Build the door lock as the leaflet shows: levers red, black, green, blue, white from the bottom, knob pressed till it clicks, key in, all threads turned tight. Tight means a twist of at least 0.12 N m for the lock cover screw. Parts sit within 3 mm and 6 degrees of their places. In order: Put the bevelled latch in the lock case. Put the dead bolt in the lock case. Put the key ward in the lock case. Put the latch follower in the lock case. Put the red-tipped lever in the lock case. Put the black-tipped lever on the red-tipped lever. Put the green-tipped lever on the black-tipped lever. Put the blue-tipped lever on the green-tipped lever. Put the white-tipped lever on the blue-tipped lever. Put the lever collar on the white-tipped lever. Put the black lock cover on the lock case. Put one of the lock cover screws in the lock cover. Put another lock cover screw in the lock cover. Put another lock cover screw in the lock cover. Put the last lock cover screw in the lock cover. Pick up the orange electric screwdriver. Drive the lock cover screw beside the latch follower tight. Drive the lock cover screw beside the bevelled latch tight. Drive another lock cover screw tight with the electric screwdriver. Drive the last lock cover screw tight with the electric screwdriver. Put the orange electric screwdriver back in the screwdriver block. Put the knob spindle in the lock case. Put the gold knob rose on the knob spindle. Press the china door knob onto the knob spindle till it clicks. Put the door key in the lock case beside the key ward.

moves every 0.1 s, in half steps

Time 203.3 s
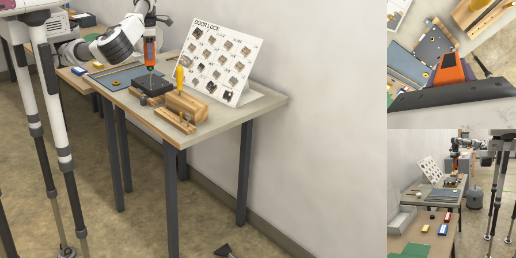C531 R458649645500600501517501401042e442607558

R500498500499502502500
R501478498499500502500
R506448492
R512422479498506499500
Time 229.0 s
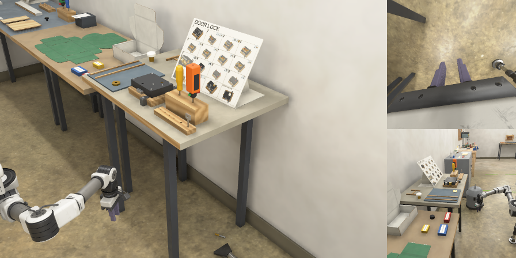C531 R418812588508600499474501404028e376742505

R527596562495498473500
R527596562495498473500
R529594561494496475500
R527594559493496474500
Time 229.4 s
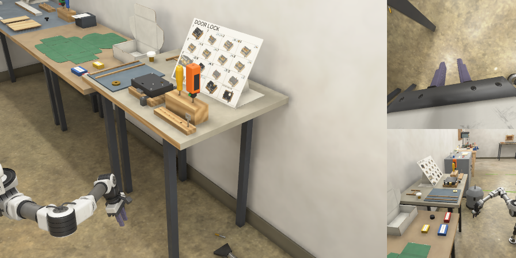C531 R424832601526596495477502403028e388749517

R529594561494498472500
R529594561495498473500
R529594561494496475500
R526594561494496475500
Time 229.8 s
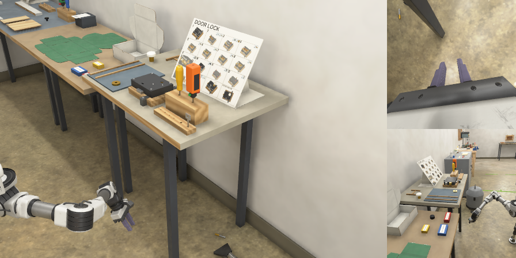C531 R429851614543590492479501402028e398760534

R527594562494498472500
R529592561494498472500
R529592561494496475500
R527590559494496475500
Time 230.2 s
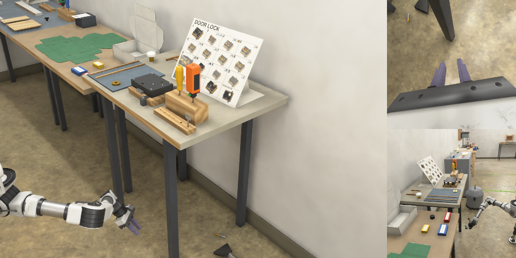C531 R435871627559580490482501402028e403776553

R525584555494498475500
R522574550496498479500
R517552536497498485500
R511532521497500490500
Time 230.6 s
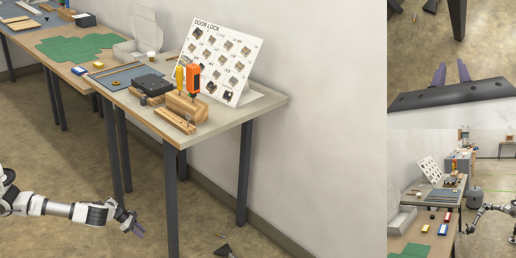C531 R438884636569572488483500401028e401789568

R507514508
hold
hold
hold
Re503490510
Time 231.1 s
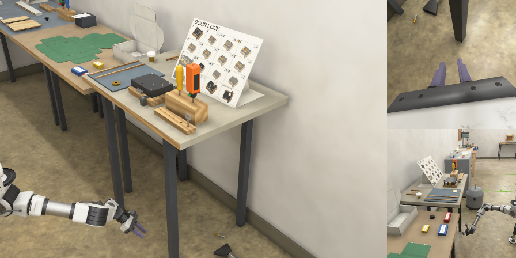C531 R439885637570571488483500401028e401791570

Re508464529
Re509440553
Re506432561
R501500498e500434561
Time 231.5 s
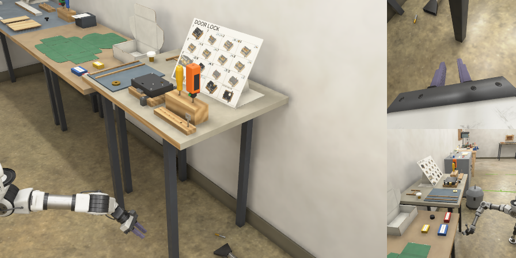C531 R439885637570571488483500401028e402781579

Re494436569
R501498498e489442573
Re489460553
hold
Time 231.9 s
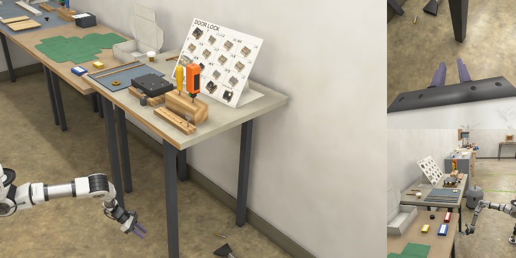C531 R439885637570571489483500401028e400769592

hold
hold
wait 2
B503501499
B509505497
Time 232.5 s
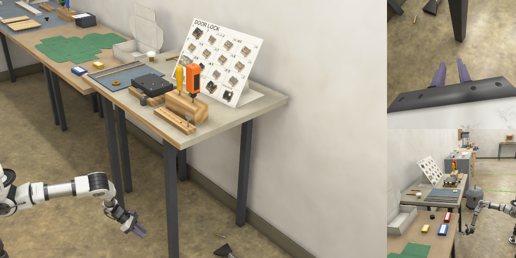C531 R439885637570571488483500401028e401769593

B517509495
B525513493
B533517490
B540521488
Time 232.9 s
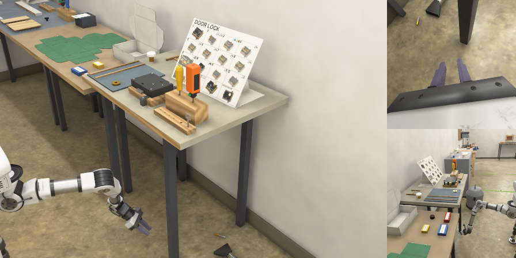C531 R446885643569571487481500402028e406769600

B546524486
B551527484
B556529482
B560531481
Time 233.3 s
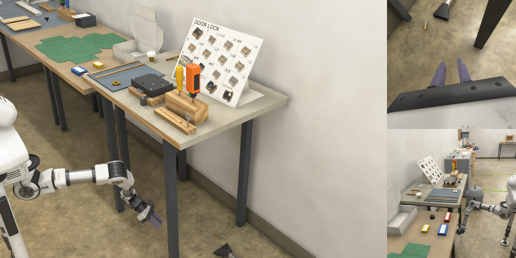C531 R460885657569571484477500403028e419769615

B563532481
B564533481
B565534480
B564534480
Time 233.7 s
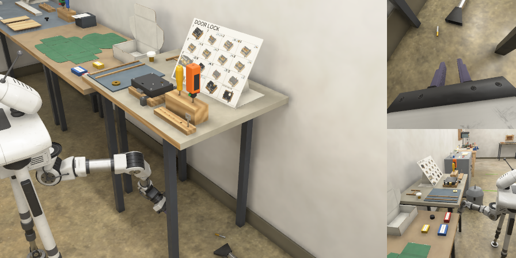C531 R480885673568571480471500404028e436769633

B563533481
B560531482
B557529482
B552527483
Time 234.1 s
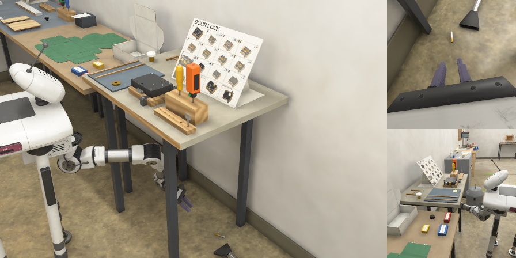C531 R500885687566571476466500406028e454769650

B547524486
B541521488
B534518490
B526514492
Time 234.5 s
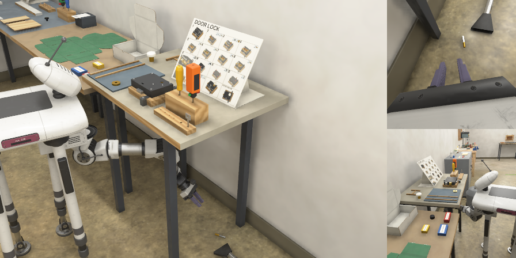C531 R514886696565571474463500407028e467769661

B518510494
B510505496
hold
hold
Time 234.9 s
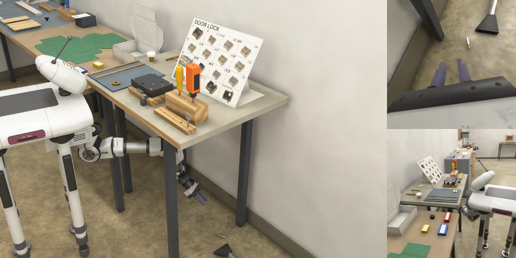C531 R518885698565571473461500408028e471769664

hold
hold
hold
R507508490500500500496e500514480
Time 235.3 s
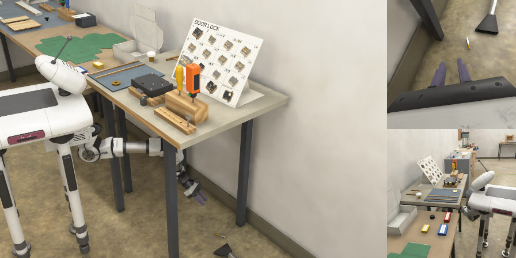C531 R518885698565571473462500408028e470769664

R516516476500502500500e500530458
R528530456500504500500e497556432
R539540441500504500500e490572418
R545548428500506500500e482578416
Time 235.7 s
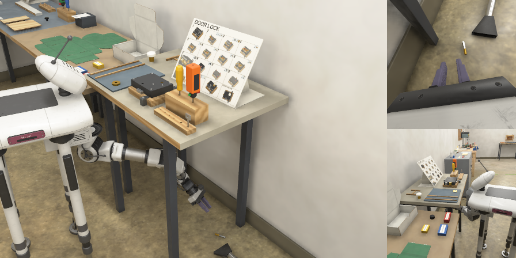C531 R524892688564571471459499409024e470779652

R549548424501506498500e477574427
R548552425501506498500e476566447
R546554431501506498500
R534552447
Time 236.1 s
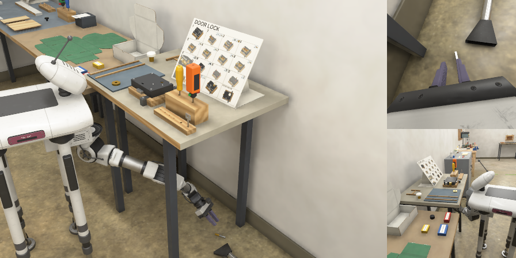C531 R534903673563571468454500411024e465793641

R522548466500502500500
R510542483
R505534494
R501520498
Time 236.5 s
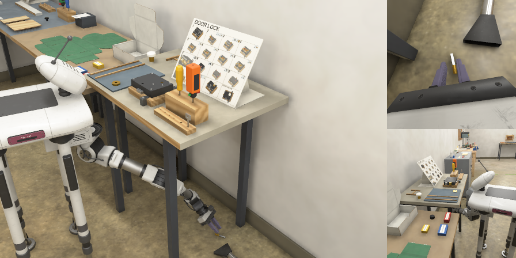C531 R536912669562571467454500411024e463800642

hold
hold
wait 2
R498506499
R498514499
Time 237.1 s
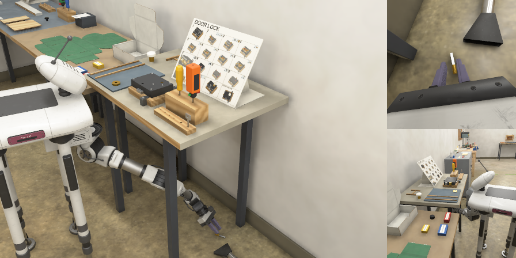C531 R536912669563571467454500411024e463801643

R496518500
R497518501
R498522499
R498526499
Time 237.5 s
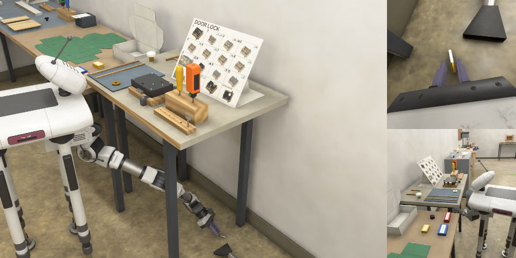C531 R535917669563571467454500411024e461805644

R500522500
R502512501
R500508500
R500510500
hold
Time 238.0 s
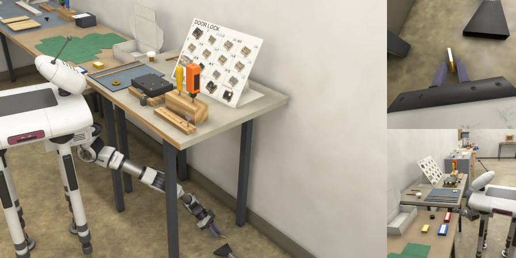C531 R536919669563570467454500411024e460807646

hold
R497506501
R496500500502498501476
hold
hold
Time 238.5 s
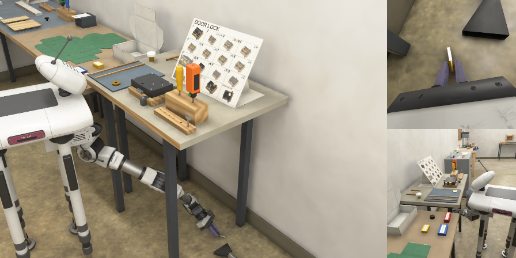C531 R535919669563571468454500411011e461807645

hold
hold
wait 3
R500488500
R498476504
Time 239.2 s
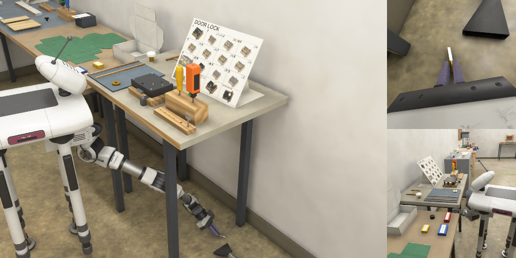C531 R535918669563571468455500411010e461806644

R499468515
R494468531
R490472549e511480523
R489474561
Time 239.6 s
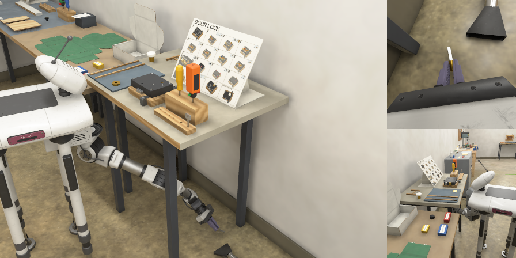C531 R534912675563571468455500411010e463802645

R488476567
R488480563
R490484550
R492488536
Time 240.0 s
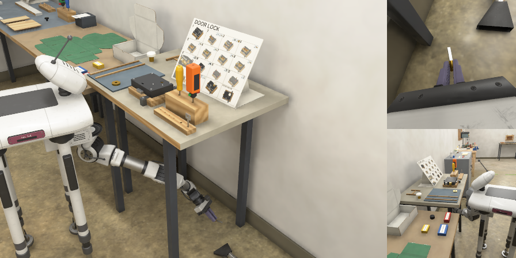C531 R532907688563571468454500411010e464800652

R496494518
hold
R502500501
hold
hold
